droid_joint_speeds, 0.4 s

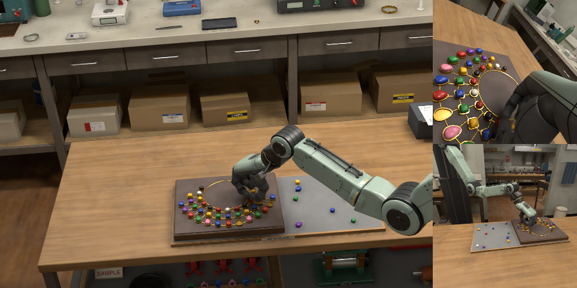R joints -26 32 74 -1 -68 2, 709 327 52, 0 0 -100, 91 41 0, 0, tips 23 45 129, 25 65 131, 8 52 89, -14 48 80. Torso joints 699. Camera -637 890 1216, 78 -28 -56, -38 -92 -7

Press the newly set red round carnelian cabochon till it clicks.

[0.00, -0.01, -0.07, 0.00, 0.08, 0.00, 1.00, 0.000, 0.011, 0.000, 0.000, 0.000, 0.000, 0.000, 0.000, 0.000, 0.000, 0.000, 0.000, 0.000]
